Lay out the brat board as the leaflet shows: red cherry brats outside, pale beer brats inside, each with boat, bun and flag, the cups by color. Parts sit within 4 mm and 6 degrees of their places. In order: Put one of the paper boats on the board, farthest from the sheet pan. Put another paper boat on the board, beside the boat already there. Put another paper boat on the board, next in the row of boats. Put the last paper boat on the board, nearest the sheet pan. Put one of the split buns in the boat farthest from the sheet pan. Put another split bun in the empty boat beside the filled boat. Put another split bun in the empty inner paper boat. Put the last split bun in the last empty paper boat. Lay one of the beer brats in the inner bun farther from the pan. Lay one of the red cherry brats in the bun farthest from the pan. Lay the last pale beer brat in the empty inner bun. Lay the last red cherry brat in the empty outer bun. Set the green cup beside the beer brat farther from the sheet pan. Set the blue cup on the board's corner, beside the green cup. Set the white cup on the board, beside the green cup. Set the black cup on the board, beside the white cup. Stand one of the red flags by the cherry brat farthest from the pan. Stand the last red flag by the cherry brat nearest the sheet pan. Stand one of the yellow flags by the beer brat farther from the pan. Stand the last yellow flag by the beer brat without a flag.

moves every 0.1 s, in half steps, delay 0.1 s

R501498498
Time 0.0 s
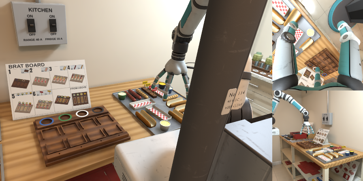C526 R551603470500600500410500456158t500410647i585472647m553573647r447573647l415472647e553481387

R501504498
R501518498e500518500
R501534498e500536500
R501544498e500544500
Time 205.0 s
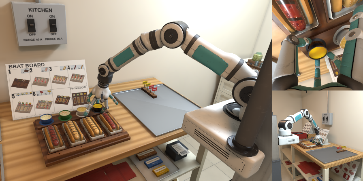C526 R458659509480597511430478568066t500458646i613463629m524533646r476533647l387464629e543538462

R502456499t500502501m498497500r503497500
R504436499498502501500t500509500m495494500r505493500
R512420505498504499500t500512499m494492500r507491500
R523410515497504497500t500512499m493491500r507490500
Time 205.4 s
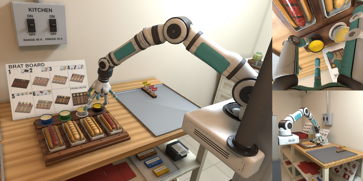C526 R458649509481598510431479569060t500460647i613463629m522530647r478530647l387464629e545533461

R541420530496504495500t500512500m493490500r507490500
R565448549496506495500t500512500m493490500r507490500
R581476561495506495500t500511500m493490500r507490500
R586494564495506495500t500508500m497495500r504495500
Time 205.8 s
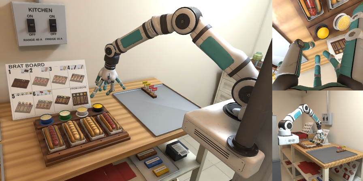C526 R471634519484598508433483572028t500477647i613463629m513518647r487517647l387464629e555523464

R586502564496506495500t500506499m497496499r503496499
R586504564498506494500t500502499r502497499
R586504564496506495500t500504498i498501502m496495498r504495498l503501503
R588506563496506495500t500500501i500500499m499500500r500499500l500499500
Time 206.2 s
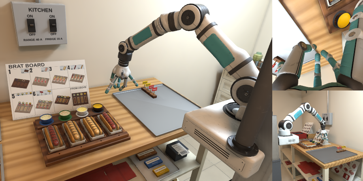C526 R487635532488599506435487575018t500482646i613463629m510514646r490513647l388464629e560521469

R588504565496506495500t500502499i499500500m499499499r501498499l501500501
R586504564496506495500t500499501i501499499m501501501r499502501l499499499
R586504564498506494500t500501501l499500499
R586504564498506494500t500500501
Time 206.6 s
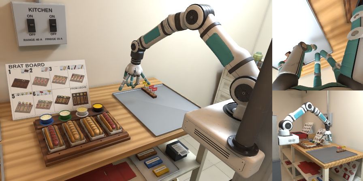C526 R506637546492600504438492578016t500483646i613463629m509513646r491512646l388463630e567521476

R586504564496506495500
R588506563496506495500
R588506563498508494500l498499498
R586504564498508494500
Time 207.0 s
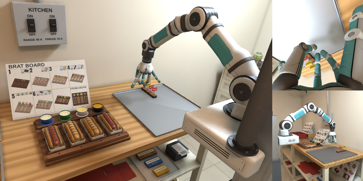C526 R525638560496600502442496581016t500484647i613463629m510513647r491513647l389464631e574524484

R581506561499506496500
R577512556499504496500l499500499
R562516543499504496500
R538520527
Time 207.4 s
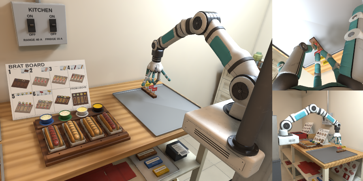C526 R542641573499600500445499584016t500484647i612463629m510513647r491513647l387463629e581528491

R520516513
hold
hold
hold
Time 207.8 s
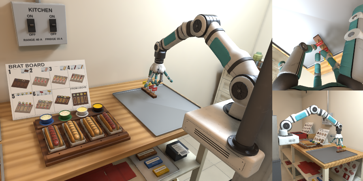C526 R546644576499600500446500584016t500484647i612463629m510513647r491513647l389464631e583532494

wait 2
R499498498
hold
R501500498
hold
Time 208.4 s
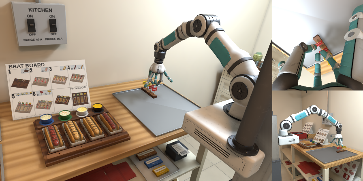C526 R545644576499600500446499584016t500484647i612463629m510513647r491513647l389464631e582532494

hold
R501510498499502498500r499501500
R501522498
R501532498
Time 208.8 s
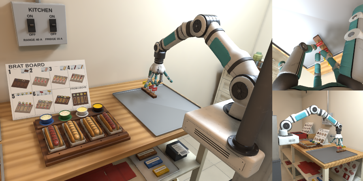C526 R545646576500600500447500585017t500484647i612463629m510513647r491513647l389464631e582533495

R502532499
R501530498
R503522497
R503510497
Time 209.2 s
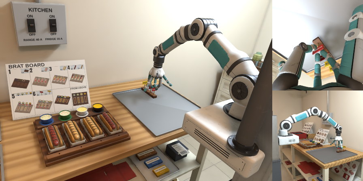C526 R545652576500600500447500585017t500484647i612463629m510513647r490514647l389464631e581536496

R502502499
hold
Rt500504500m498497500r502497500
Rt500505500m497496500r503496500
